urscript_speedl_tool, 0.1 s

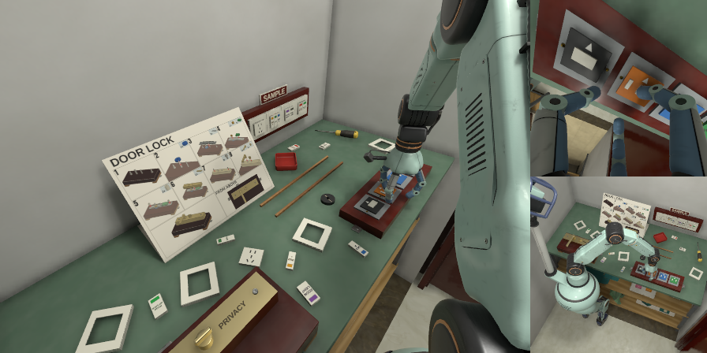R 356 488 540, 2 100 -5, 71 2 70, 60, tips 0 -38 146, 33 19 145, -33 19 146. Base. Camera 547, -4 60 80, 100 6 0

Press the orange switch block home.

speedl(in_tool([0.001, 0.004, 0.013, 0.00, 0.00, 0.00]), a=5)
rq_move(147)
set_thumb([0.000, 0.000, 0.000])
set_index([0.000, 0.000, 0.000])
set_middle([0.000, 0.000, 0.000])
set_base([0.000, 0.000, 0.00])
